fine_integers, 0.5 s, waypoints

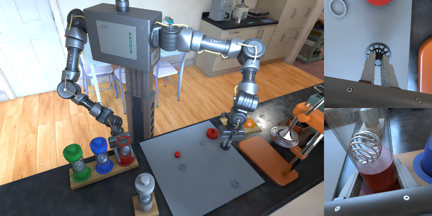R 479 198 42, 66 67 -34, 71 -70 1, 56. L 228 659 74, 0 0 -100, -42 91 0, 12. Base. Camera 945 514 835, -73 -22 -65, -34 94 5
47892,19842,4174,-20866,-8786,-14688,5595,22847,65873,7399,-6726,30672,-7,1166,0,0,0

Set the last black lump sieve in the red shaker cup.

47914,19817,4103,-20868,-8812,-14686,4606,28353,56047,13048,-9253,30074,-49,786,3,2,0
